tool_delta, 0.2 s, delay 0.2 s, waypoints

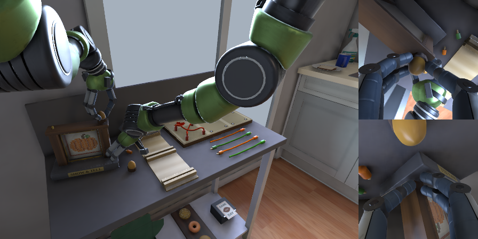R -231 471 592, -62 78 8, -34 -18 -92, 6, tips 0 -12 145, 12 11 147, -12 11 146. L -262 323 624, -10 99 -13, 59 17 79, 18, tips 0 17 144, 12 -17 146, -12 -18 146. Base. Camera 518, 0 48 88, 100 -1 0

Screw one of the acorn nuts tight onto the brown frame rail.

R507500506502501501504t500500500i500508503m500500500 L499499501499521628486t500492497i500508497m500506497 B500500500
